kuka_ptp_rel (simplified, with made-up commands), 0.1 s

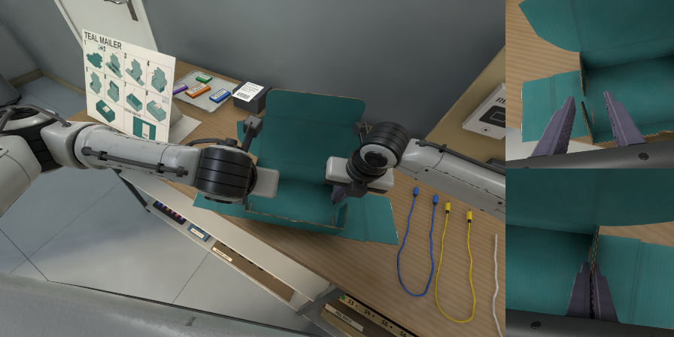R joints 62 38 -77 103 57 -85 66, 482 -161 40, 20 -1 -98, -5 -100 0, 2. L joints 71 29 -88 127 39 -95 91, 435 67 122, 55 -4 -84, -6 -100 1, 44. Torso joints 392. Base. Head 10 52. Camera 140 14 554, 61 11 -79, 17 -98 0

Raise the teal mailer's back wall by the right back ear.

R: GRIP(0.3)
L: PTP_REL {A1 -1.81, A2 0.36, A3 -3.08, A4 0.13, A5 -6.94, A6 0.93, A7 1.54}
